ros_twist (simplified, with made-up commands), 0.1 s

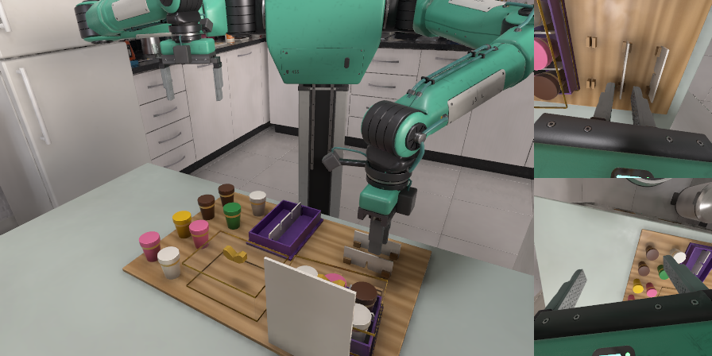R 435 -281 260, 1 0 -100, 0 100 0, 110. L 695 132 76, 0 0 -100, -91 41 0, 24. Base. Camera 1206 45 469, -86 -18 -47, -18 98 -4

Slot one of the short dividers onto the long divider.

right_twist: {linear: {x: 0.000, y: 0.000, z: 0.000}, angular: {x: 0.00, y: 0.00, z: 0.00}}
right_gripper: {position: 0.110}
left_twist: {linear: {x: 0.001, y: 0.004, z: -0.001}, angular: {x: 0.02, y: 0.03, z: 0.05}}
left_gripper: {position: 0.024}
cmd_vel: {linear: {x: 0.000, y: 0.000}, angular: {z: 0.00}}
